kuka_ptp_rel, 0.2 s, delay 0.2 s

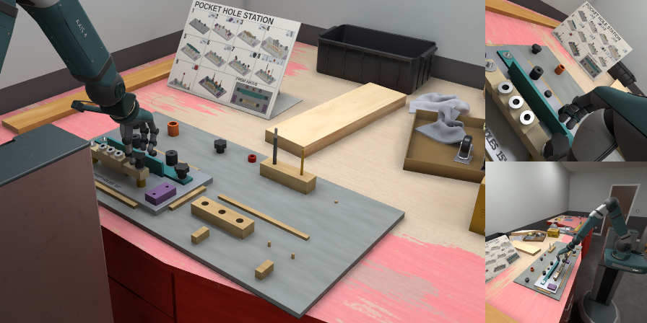R joints 77 24 126 -7 0, 184 -480 114, 0 0 -100, 22 -97 0, 48, tips 11 12 125, 24 75 125, 6 75 125. Torso joints 753. Base. Camera -736 309 779, 53 -68 -50, -78 -62 1

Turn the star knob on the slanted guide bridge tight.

PTP_REL {A1 0.34, A2 1.30, A3 -2.51, A4 1.26, A5 -0.11}
GRIP(34.4)
SET_thumb({thumb_x 0.5, thumb_y 3.4, thumb_z 0.3})
